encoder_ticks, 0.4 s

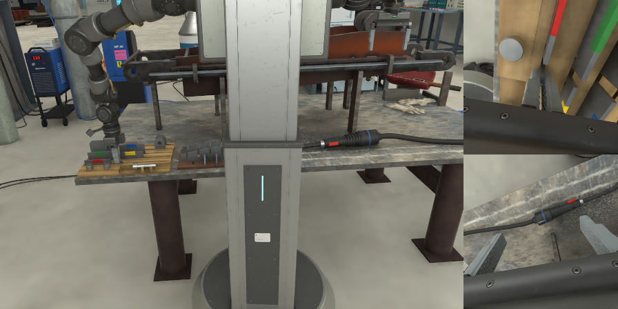R joints 141 72 -136 130 -84 13 143, 355 -462 463, 0 0 -100, 0 100 0, 110. L joints 45 68 -115 76 -21 -3 18, 261 608 44, 0 1 -100, 99 13 0, 5. Torso joints 788. Base. Camera -1046 3 678, 90 8 -42, 8 -100 -4
3647,2868,505,3529,1096,2193,3674,110,2557,2826,737,2914,1808,2019,2254,5,788,0,0,2048

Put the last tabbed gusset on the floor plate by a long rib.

3648,2871,505,3529,1095,2192,3672,110,2605,2887,748,3003,1754,1985,2239,0,789,0,0,2048
